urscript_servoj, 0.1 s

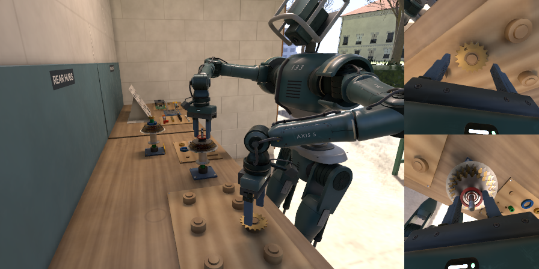R joints 99 15 -102 86 100 -81 25, 473 -19 166, 0 0 -100, 71 -71 0, 44. L joints 77 70 -94 104 81 -75 -9, 419 358 56, 0 0 -100, 70 71 0, 85. Torso joints 467. Base. Camera 682 866 453, -22 -93 -30, -97 24 -2
servoj([1.7303, 0.2642, -1.7829, 1.5075, 1.7399, -1.4093, 0.4299]) # right
rq_move(154) # right
servoj([1.3365, 1.2130, -1.6370, 1.8170, 1.4195, -1.3151, -0.1549]) # left
rq_move(58) # left
set_torso([0.467])
set_base([0.000, 0.000, 0.0000])

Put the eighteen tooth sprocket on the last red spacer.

servoj([1.7152, 0.2656, -1.7925, 1.5173, 1.7161, -1.3901, 0.4410]) # right
rq_move(176) # right
servoj([1.3038, 1.1978, -1.6475, 1.7910, 1.4011, -1.2768, -0.1680]) # left
